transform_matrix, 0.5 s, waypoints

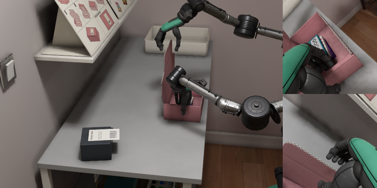R 689 -45 1084, 1 0 -100, 100 -3 1, 49, tips 15 14 124, 21 77 125, 4 79 125, -12 80 122, -27 84 111. L 601 74 859, -1 0 -100, 15 99 0, 37, tips 16 -20 125, 21 -72 126, 4 -72 125, -12 -73 122, -27 -73 109. Base. Camera 498 1596 1706, 17 -88 -45, -98 -18 -2
right matrix: 0.032 0.999 0.008 0.689 0.999 -0.032 0.001 -0.045 0.001 0.008 -1.000 1.084; gripper: 0.049; thumb: 0.015 0.014 0.124; index: 0.021 0.077 0.125; middle: 0.004 0.079 0.125; ring: -0.012 0.080 0.122; little: -0.027 0.084 0.111
left matrix: -0.988 0.153 -0.010 0.601 0.153 0.988 0.004 0.074 0.010 0.003 -1.000 0.859; gripper: 0.037; thumb: 0.016 -0.020 0.125; index: 0.021 -0.072 0.126; middle: 0.004 -0.072 0.125; ring: -0.012 -0.073 0.122; little: -0.027 -0.073 0.109
base: 0.000 0.000 0.000

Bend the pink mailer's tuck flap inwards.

right matrix: 0.031 0.999 0.008 0.688 1.000 -0.031 0.002 -0.045 0.002 0.008 -1.000 1.076; gripper: 0.033; thumb: 0.015 0.021 0.124; index: 0.021 0.068 0.125; middle: 0.004 0.069 0.125; ring: -0.012 0.070 0.122; little: -0.027 0.091 0.109
left matrix: -0.987 0.158 -0.008 0.601 0.158 0.988 0.005 0.073 0.009 0.003 -1.000 0.852; gripper: 0.019; thumb: 0.015 -0.028 0.125; index: 0.021 -0.060 0.126; middle: 0.004 -0.063 0.125; ring: -0.012 -0.063 0.122; little: -0.027 -0.063 0.109
